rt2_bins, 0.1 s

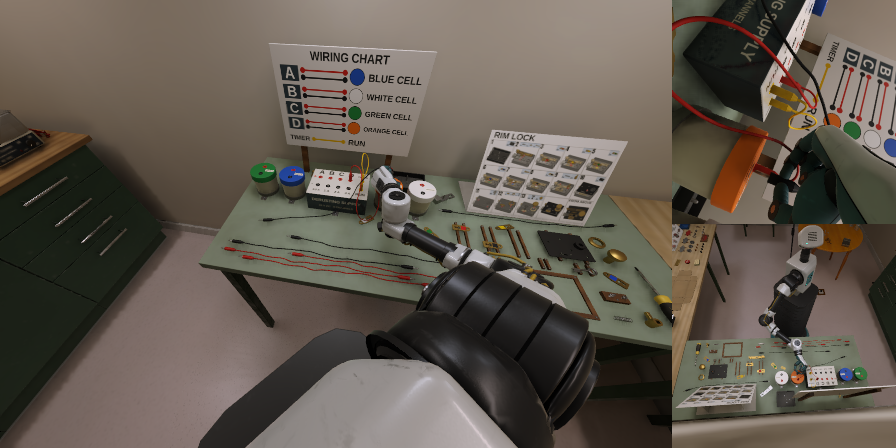R 433 -601 145, 20 -93 -31, 98 20 3, 0, tips 19 34 107, 19 53 109, 7 45 63, -10 43 56, -22 42 51. Base. Head -38 50. Camera 55 -53 657, 50 -39 -77, -61 -79 0

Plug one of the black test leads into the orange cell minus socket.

0 128 128 127 128 128 128 255 128 128 128 128 128 128 128 128 128 128 128 128 128 128 128 128 128 128 128 128
